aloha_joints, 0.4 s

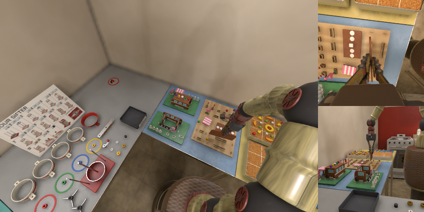R joints 18 10 35 102 0 33 78, 493 -149 130, 0 0 -100, -99 11 0, 6. Torso joints 273. Base. Camera 48 204 935, 58 12 -81, 21 -98 0
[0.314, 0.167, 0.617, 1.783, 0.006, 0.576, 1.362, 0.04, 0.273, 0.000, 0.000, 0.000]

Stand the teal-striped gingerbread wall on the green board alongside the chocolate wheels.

[0.229, 0.117, 0.602, 1.815, -0.002, 0.608, 1.136, 0.05, 0.273, 0.000, 0.000, 0.000]
